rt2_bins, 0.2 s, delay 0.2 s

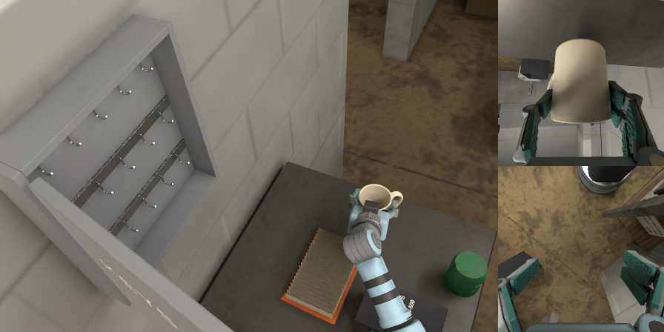R 553 -211 1004, 0 0 -100, 0 100 0, 120. L 563 303 991, 69 -50 -52, 58 81 0, 77. Camera 8 651 1951, 63 -7 -77, -27 -95 -14

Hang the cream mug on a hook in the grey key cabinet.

0 128 128 128 128 128 128 0 127 138 153 128 128 128 112
